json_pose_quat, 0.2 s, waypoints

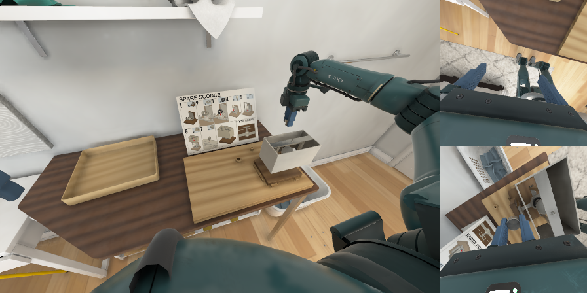R 503 -442 246, -2 -8 -100, -96 28 0, 24. L 311 293 378, 0 0 -100, 0 -100 0, 110. Base. Camera 108 -26 572, 70 -23 -68, -31 -95 0
{"right": {"position": [0.503, -0.442, 0.246], "rotation": [0.033, 0.600, -0.799, 0.027], "gripper": 0.024}, "left": {"position": [0.311, 0.293, 0.378], "rotation": [0.000, 1.000, 0.000, 0.000], "gripper": 0.110}, "base": [0.000, 0.000, 0.000]}

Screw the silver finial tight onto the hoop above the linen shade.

{"right": {"position": [0.484, -0.436, 0.256], "rotation": [0.027, 0.750, -0.660, 0.033], "gripper": 0.000}, "left": {"position": [0.311, 0.292, 0.378]}, "base": [-0.001, 0.000, 0.000]}
